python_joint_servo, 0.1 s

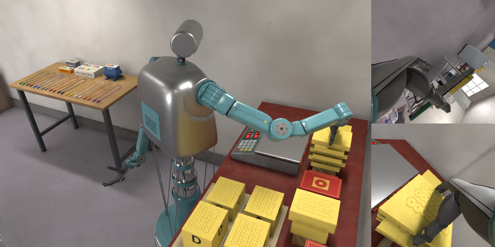R joints 49 50 -12 55 71 -76 -48, 545 -516 1023, 1 0 -100, 88 47 1, 96, tips 15 -26 115, 21 114 120, 4 114 120. L joints -10 12 -123 27 112 -49 14, -379 236 739, -92 2 39, 39 1 92, 96, tips 15 12 123, 21 -106 124, 4 -106 125. Torso joints 400. Base. Camera -678 -1170 1933, 44 72 -54, 83 -56 -7
right.servo_j([0.851, 0.867, -0.211, 0.954, 1.243, -1.331, -0.841])
right.gripper.move(0.096)
right.move_thumb(0.015, -0.026, 0.115)
right.move_index(0.021, 0.114, 0.120)
right.move_middle(0.004, 0.114, 0.120)
left.servo_j([-0.172, 0.207, -2.141, 0.473, 1.959, -0.856, 0.240])
left.gripper.move(0.096)
left.move_thumb(0.015, 0.012, 0.123)
left.move_index(0.021, -0.106, 0.124)
left.move_middle(0.004, -0.106, 0.125)
torso.move(0.400)
base.move(0.000, 0.000, 0.000)

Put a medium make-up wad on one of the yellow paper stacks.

right.servo_j([0.853, 0.866, -0.212, 0.950, 1.241, -1.330, -0.842])
right.move_thumb(0.015, -0.023, 0.116)
right.move_index(0.021, 0.102, 0.125)
right.move_middle(0.004, 0.112, 0.121)
left.servo_j([-0.171, 0.209, -2.142, 0.477, 1.958, -0.855, 0.243])
